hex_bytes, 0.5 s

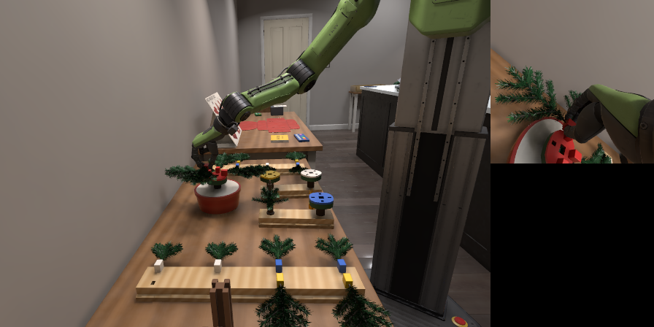R -141 286 837, -4 98 21, -99 -7 10, 9, tips 16 34 124, 25 58 126, 7 58 125, -10 43 55. Base. Camera 1170, -2 32 95, 100 5 0

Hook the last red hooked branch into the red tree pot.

82A6EC87F81B8667D1FFF800800800800800800800800800800800800800800800
